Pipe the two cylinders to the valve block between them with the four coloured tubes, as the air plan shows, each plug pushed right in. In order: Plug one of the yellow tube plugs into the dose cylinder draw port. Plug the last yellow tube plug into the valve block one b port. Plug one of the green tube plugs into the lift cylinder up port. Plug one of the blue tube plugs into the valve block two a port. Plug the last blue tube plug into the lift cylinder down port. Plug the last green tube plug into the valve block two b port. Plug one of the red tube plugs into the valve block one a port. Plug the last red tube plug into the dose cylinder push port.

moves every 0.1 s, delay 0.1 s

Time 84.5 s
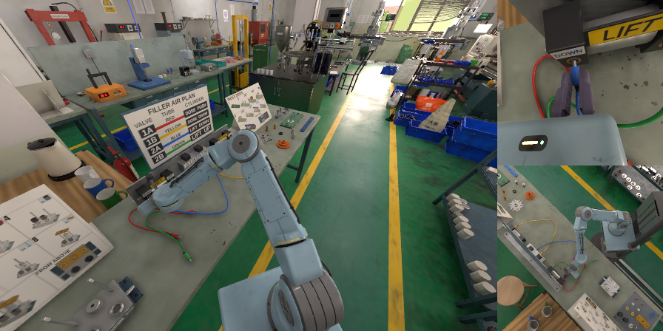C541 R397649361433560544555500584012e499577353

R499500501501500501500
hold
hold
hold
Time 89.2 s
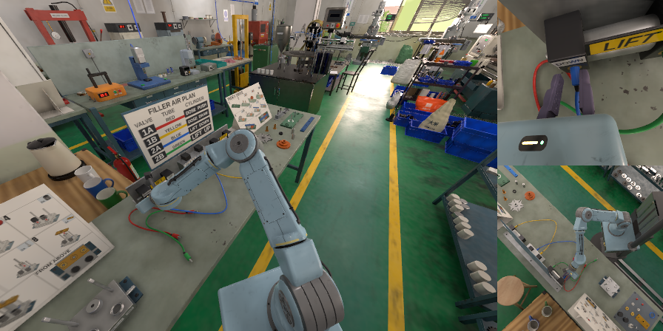C541 R395648363433560544555499584026e499575352

R506491497
R511482494
R516473491500501500500
R517471488500504499500
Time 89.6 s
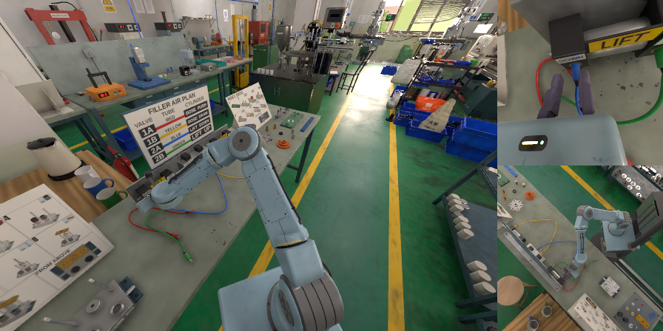C541 R398644361433560544555499584026e501571350

R516477487499509499500e505475483
R513486486498515498500e494480482
R512495487498522498500e482484478
R511500487498527498500e474488476
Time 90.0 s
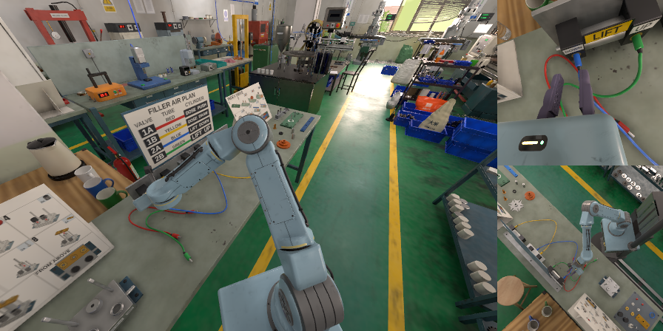C541 R405634355441562551565500576026e504560343

R512501486497529497500e472492476
R512501485497529497500e472494478
R512501485497529498500e473497479
R512502485497530499500e475500481
